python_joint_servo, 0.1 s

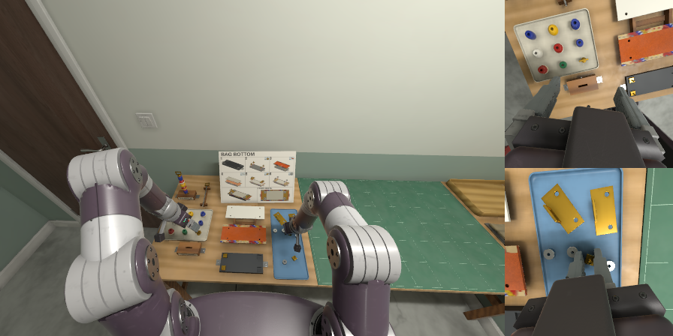R joints -1 41 54 75 -11 -10 5, 476 -171 30, 33 4 -94, 14 -99 1, 19. L joints 23 18 33 108 49 15 -93, 411 289 191, 23 -11 -97, -40 -92 1, 94. Torso joints 806. Base. Camera 25 3 886, 72 2 -69, 3 -100 0
right.servo_j([-0.025, 0.714, 0.935, 1.317, -0.194, -0.167, 0.082])
right.gripper.move(0.019)
left.servo_j([0.395, 0.322, 0.579, 1.891, 0.854, 0.253, -1.622])
left.gripper.move(0.094)
torso.move(0.806)
base.move(0.000, 0.000, 0.000)

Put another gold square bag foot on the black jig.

right.servo_j([-0.023, 0.714, 0.933, 1.318, -0.197, -0.166, 0.084])
right.gripper.move(0.000)
